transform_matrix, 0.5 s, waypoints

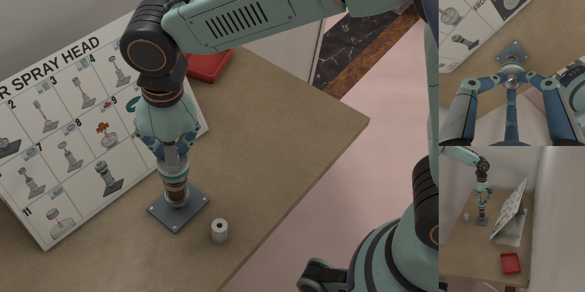R 396 108 170, 0 0 -100, -99 -13 0, 25, tips 0 -21 146, 18 9 147, -17 9 146. Base. Camera 105 475 790, 29 -54 -79, -88 -48 0
matrix: 0.131 -0.991 0.001 0.396 -0.991 -0.131 -0.004 0.108 0.004 -0.001 -1.000 0.170; gripper: 0.025; thumb: 0.000 -0.021 0.146; index: 0.018 0.009 0.147; middle: -0.017 0.009 0.146
base: 0.000 0.000 0.000

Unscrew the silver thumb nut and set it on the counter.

matrix: -0.298 -0.955 -0.001 0.396 -0.955 0.298 -0.004 0.108 0.004 -0.001 -1.000 0.170; gripper: 0.029; thumb: 0.000 -0.023 0.147; index: 0.020 0.011 0.146; middle: -0.020 0.011 0.146
